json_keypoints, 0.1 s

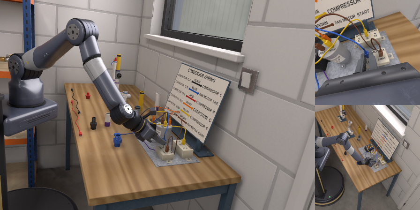R 140 -651 63, 57 -60 -57, -72 -69 0, 11. Base. Camera -786 -927 517, 90 31 -30, 36 -93 12
{"arm": {"points": [71.8, -579.6, 131.0, 150.9, -640.5, 62.6, 128.6, -661.7, 62.7]}, "base": [0.0, 0.0, 0.000]}

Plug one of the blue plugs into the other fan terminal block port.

{"arm": {"points": [71.6, -579.3, 125.9, 146.7, -644.0, 57.5, 132.2, -657.8, 57.5]}, "base": [-0.2, 0.0, 0.000]}
